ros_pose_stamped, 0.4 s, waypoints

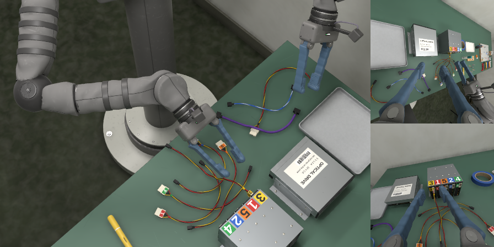R 640 56 164, 79 43 -43, 47 -88 -1, 40. L 522 292 248, 55 -33 -77, 19 -85 50, 42. Camera 1142 -184 1456, -45 11 -89, 28 96 -2
right_pose: {position: {x: 0.6398, y: 0.0558, z: 0.1640}, orientation: {x: -0.822, y: -0.204, z: -0.516, w: 0.131}}
right_gripper: {position: 0.0396}
left_pose: {position: {x: 0.5221, y: 0.2924, z: 0.2477}, orientation: {x: 0.925, y: 0.163, z: 0.260, w: 0.222}}
left_gripper: {position: 0.0419}

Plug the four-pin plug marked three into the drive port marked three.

right_pose: {position: {x: 0.6388, y: 0.0550, z: 0.1669}, orientation: {x: -0.819, y: -0.204, z: -0.520, w: 0.127}}
left_pose: {position: {x: 0.5221, y: 0.2921, z: 0.2478}, orientation: {x: 0.927, y: 0.158, z: 0.261, w: 0.218}}
